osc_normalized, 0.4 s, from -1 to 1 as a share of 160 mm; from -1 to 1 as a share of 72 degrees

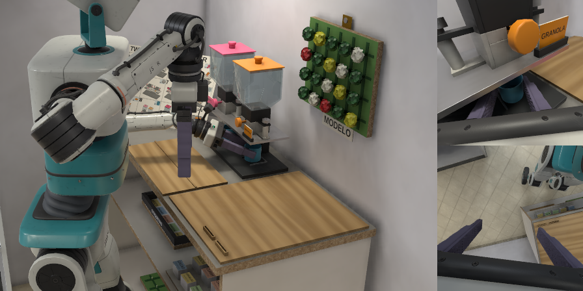R 300 -345 381, 0 0 -100, 0 100 0, 128. L 508 406 56, 92 -11 -37, -13 -99 -2, 55. Base. Camera 328 -1488 908, 3 91 -40, 100 -3 2

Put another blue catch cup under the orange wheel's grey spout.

[0.000, 0.000, 0.000, 0.000, 0.000, 0.000, -1.00, 0.010, 0.005, -0.047, 0.000, 0.000, 0.000, 0.29, 0.000, 0.000, 0.000]
